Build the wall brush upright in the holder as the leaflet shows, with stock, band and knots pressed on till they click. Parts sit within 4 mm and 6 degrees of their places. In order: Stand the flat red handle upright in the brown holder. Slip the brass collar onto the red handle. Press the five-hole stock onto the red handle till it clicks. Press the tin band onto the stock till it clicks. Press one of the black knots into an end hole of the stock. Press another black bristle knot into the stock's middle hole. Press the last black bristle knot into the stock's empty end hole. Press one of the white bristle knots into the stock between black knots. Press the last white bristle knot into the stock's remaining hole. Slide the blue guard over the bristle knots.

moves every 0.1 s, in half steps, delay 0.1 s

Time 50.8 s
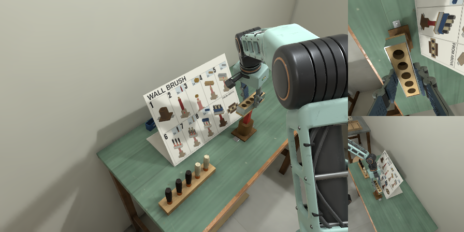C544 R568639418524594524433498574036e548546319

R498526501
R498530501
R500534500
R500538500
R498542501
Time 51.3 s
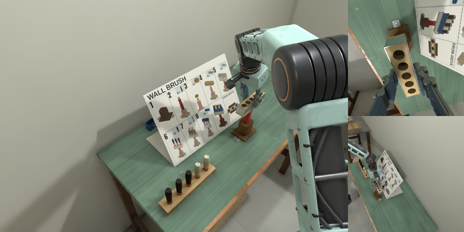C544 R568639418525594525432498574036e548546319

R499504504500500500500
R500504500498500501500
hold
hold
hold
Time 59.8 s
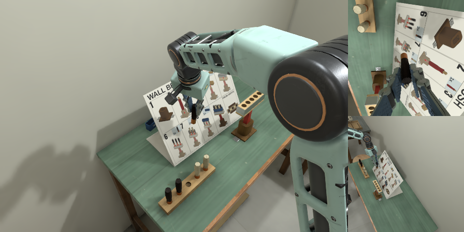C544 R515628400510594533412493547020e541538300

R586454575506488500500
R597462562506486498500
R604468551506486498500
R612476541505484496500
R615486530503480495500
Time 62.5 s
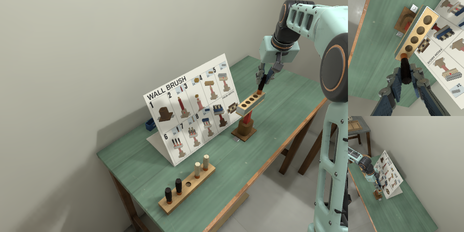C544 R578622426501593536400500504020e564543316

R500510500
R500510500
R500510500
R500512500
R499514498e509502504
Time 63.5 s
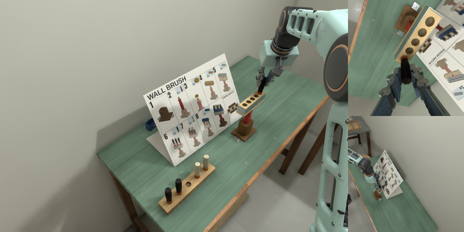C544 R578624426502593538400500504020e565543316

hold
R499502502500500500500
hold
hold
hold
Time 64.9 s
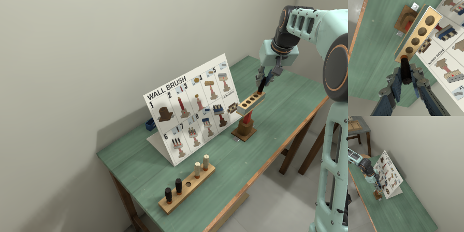C544 R578624427501593537400500504020e565543316

hold
hold
R501496502
hold
hold
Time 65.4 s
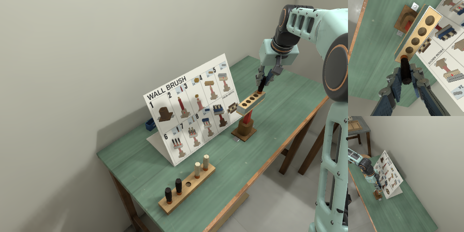C544 R578624427501593537400500504020e565543316

R500500500
R500502500502500499511
hold
hold
hold
hold
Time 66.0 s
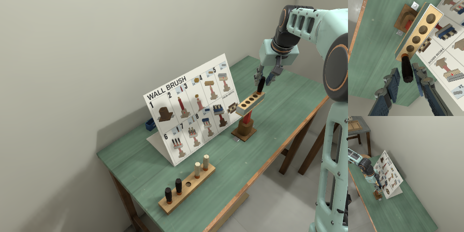C544 R578624427501593537400500504031e565543316

hold
hold
R500490500
R500476500
R499458498
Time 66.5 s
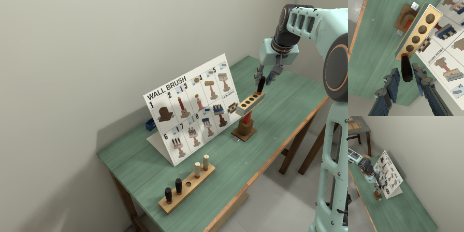C544 R578622427501593537400500504031e565543316

R496446495500502500500
R487448483498508501500
R474464468498512501506
R452492449498518501500
R436518435496522501500
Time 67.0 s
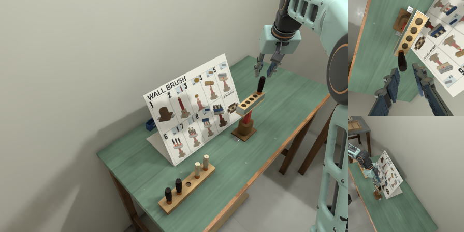C544 R574611422503593537401499510033e563540311

R423540428496522501500
R421552427498522501500
R417554428498518501500
R414552427498516501500
R416550426498516501500
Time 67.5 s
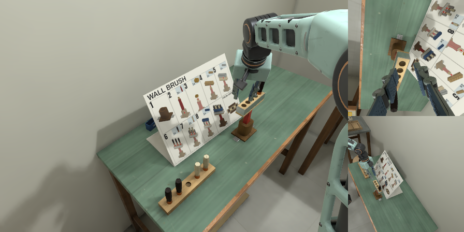C544 R553623402509594534404498529037e556534297

R418548424498514501500
R417546422498512501500
R417544422498512501500
R417540420498512501500
R419538419498512501500
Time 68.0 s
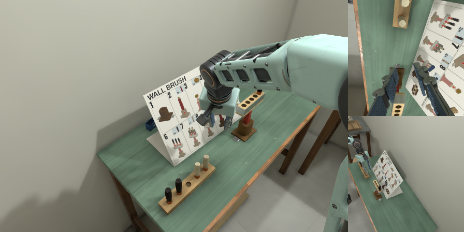C544 R531636382513594532409498541037e552532288

R421536421500512500500
R423534420500510500500
R422534418498510501500
R425532420498510501500
R432528428500508500500
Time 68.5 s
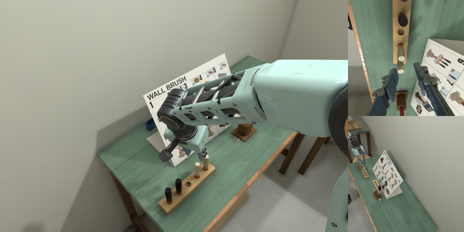C544 R509646360517594531413499550037e547532284

R442524435500506500500
R457518452498506501500
R473512472
R487504489
R497500497
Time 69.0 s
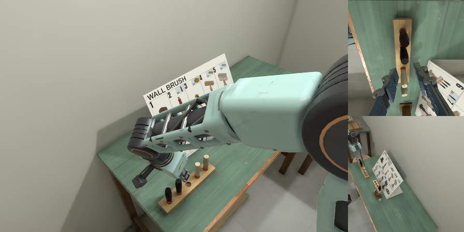C544 R497651347519594530416499554037e541534285

hold
hold
R501510502501500502500
R501522502
R500538500
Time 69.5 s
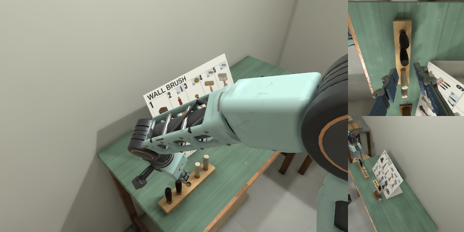C544 R497652347518594530416499554037e541534285

R500548500e482510524
R500548500501500502500e482510526
R501540502
R500526500
R500516500
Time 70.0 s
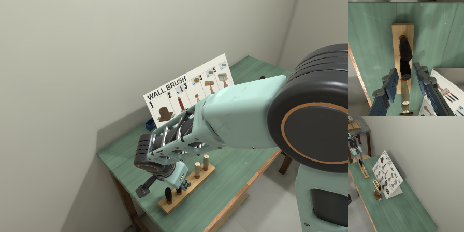C544 R497663347517594530416498554037e536536290

R500506500
hold
hold
R500500500500500500473
hold
hold
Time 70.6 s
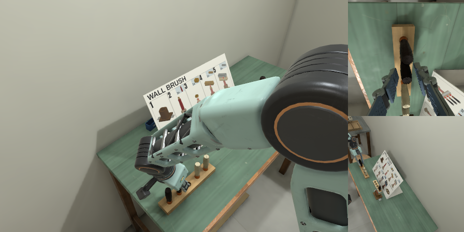C544 R497665347517594530416498554036e535537291

hold
hold
hold
hold
hold
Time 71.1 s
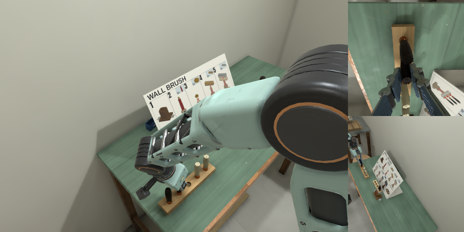C544 R497665347517594530416498554020e535537291

R500490500
R501478502
R504462513
R508452527
R514450548501500502500
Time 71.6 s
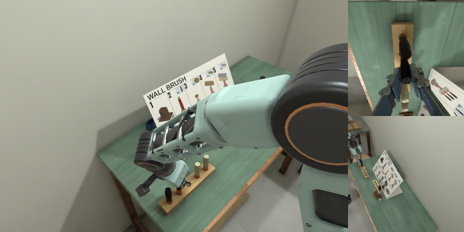C544 R497660348517594530416498554020e537535289

R517452566501500504500
R521456581501500504500
R526458590503498503500
R533456593503498503500
R539450593503500503500
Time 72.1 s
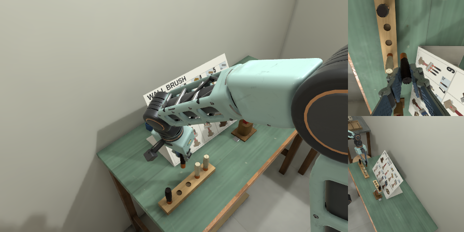C544 R502647366514594531416495554020e542535291

R547446593503500503500
R555444590503500503500
R566442585
R573440579502500501500
R579444573
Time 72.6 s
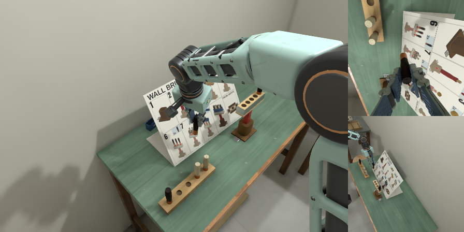C544 R516632391511594532416492553020e546535296

R586448567
R594456560501500498500
R601462554499500496500
R605474547498500494500
R610484543498502494500
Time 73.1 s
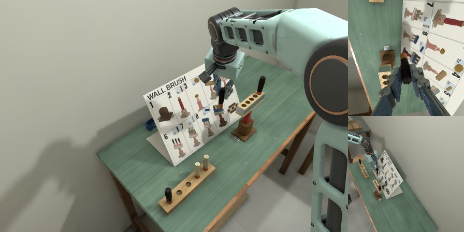C544 R540619408512594532415492553020e551537302

R606494536500502494500
R594502529500500494500
R569504522498500494500
R544504515499502496500
R518502505
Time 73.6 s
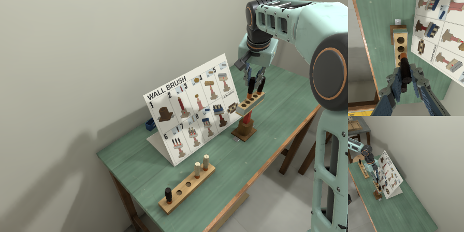C544 R566617417516594530416498553020e556540310

hold
hold
hold
hold
R498504501
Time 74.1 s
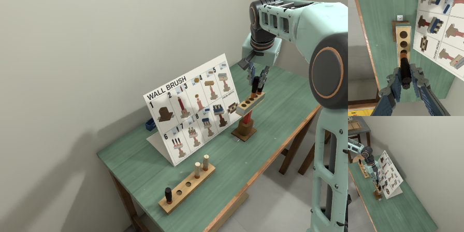C544 R569618418518594530416498554020e557540310

R499510502
R499512502
R498510501
R498510499
R500510500
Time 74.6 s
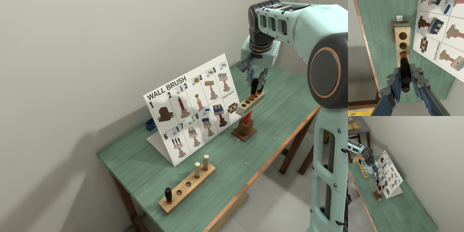C544 R568620418518594530416498554020e557540311

R500512500
R500510500
R500510500
R500510500
R500510500
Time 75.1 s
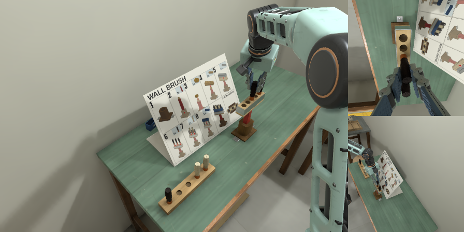C544 R568623418518594530416498554020e556541312

R500510500
R500510500
R499516498
R499520498
R500524500
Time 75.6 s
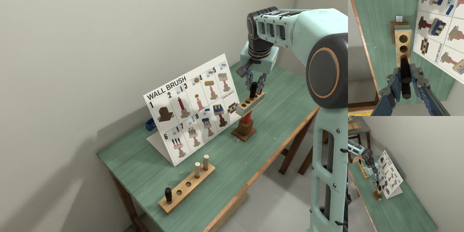C544 R568624418518593531416498554020e556541312

R500528500
R500532500
R500536500
R501504504500500500500
R500504500498500501500
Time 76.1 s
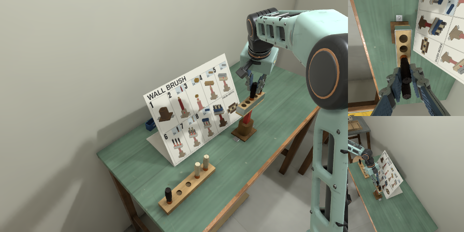C544 R568624418518593532416498554020e556541312

hold
hold
R498504501
hold
R500504500498500501500
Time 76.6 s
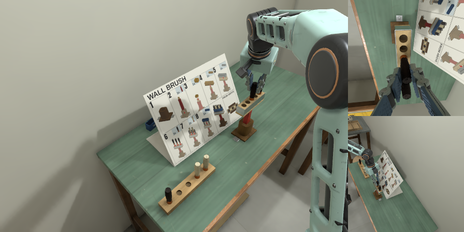C544 R568624418518593531416498554020e556541311

R499504498
hold
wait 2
R499498498
R499494498
hold
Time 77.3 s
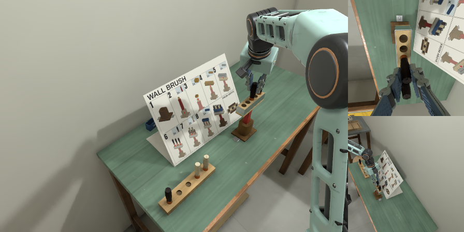C544 R568624418518593531416498554020e556540311

R498494501498500501500
hold
hold
hold
R499502498
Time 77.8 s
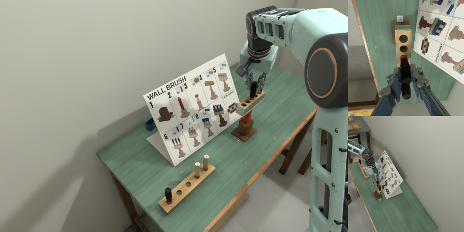C544 R568623418519593531416499554020e556541312

R499504498499500502511
hold
R500500500
hold
hold
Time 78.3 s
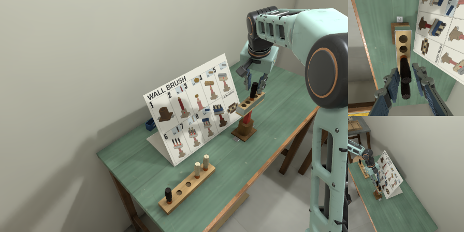C544 R568624418518594530416498554031e556541312

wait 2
R500490500
R500476500
R499456498
R496444495500498500500
R483448478500496500500
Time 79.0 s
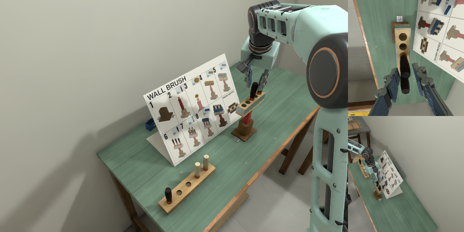C544 R568619418518594530416498554031e556540311

R468464461498492501506
R446494443498490501500
R431520434499488502500
R418540430499488502500
R412548434498488501500
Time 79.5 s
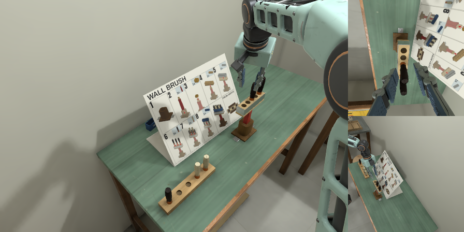C544 R557613406514594531412498548037e556535299

R407554435498490501500
R407554437498492501500
R408554435498492501500
R410552434498492501500
R411550430498492501500
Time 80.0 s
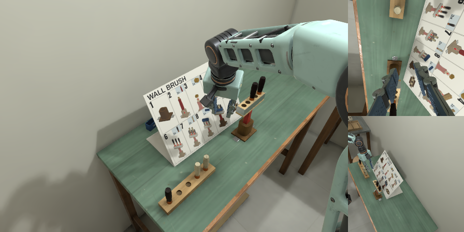C544 R533628389511594531408498539037e553533290

R411548423498494501500
R416544418498494501500
R419540415
R428534415500496500500
R432530415500496500500
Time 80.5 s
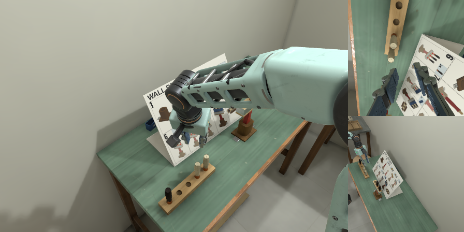C544 R509640368510594531406498534037e549532285

R438524416500496500500
R445522418498496501500
R453518424
R460514434498498501500
R472510452
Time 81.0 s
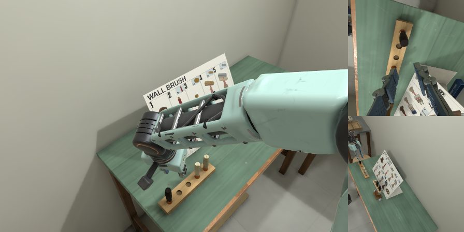C544 R493647346509594532405499531037e546532282

R482508472500498500500
R490504488
hold
hold
hold
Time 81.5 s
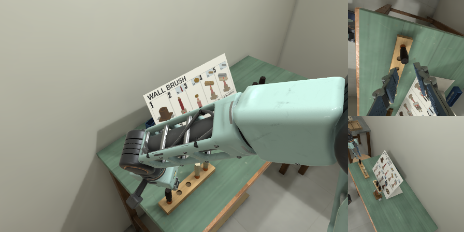C544 R489649338509594532405499530037e544532281

R501510502
R501524502
R501544502
R499556502
R501556502e471512531
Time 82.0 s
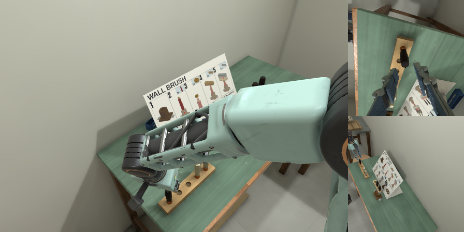C544 R489654339509594532405499530037e542533283

R500546500
R500530500
R499516498
R500506500
hold
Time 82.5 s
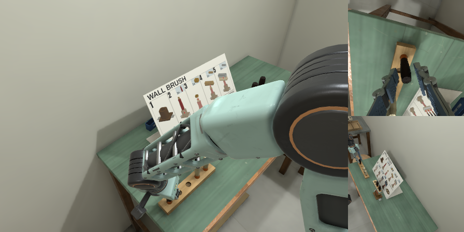C544 R489664339509594532405499530037e536535289

hold
R500500500500502500473
hold
R500500500500500500500
hold
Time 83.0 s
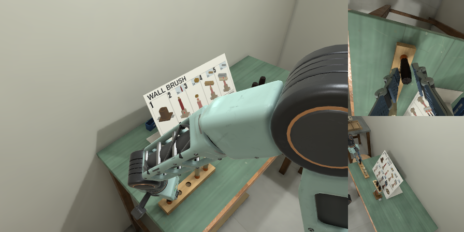C544 R489665339509594532405499531024e535536289

hold
hold
hold
hold
R500490500
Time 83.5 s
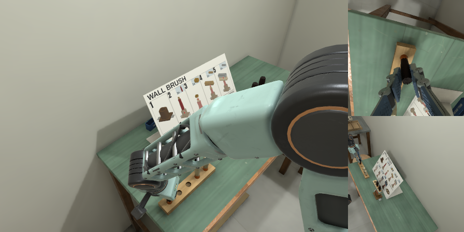C544 R489664339509594532405499531020e536536289

R501478502
R504462507
R509454518
R518454534501500502500
R526462553
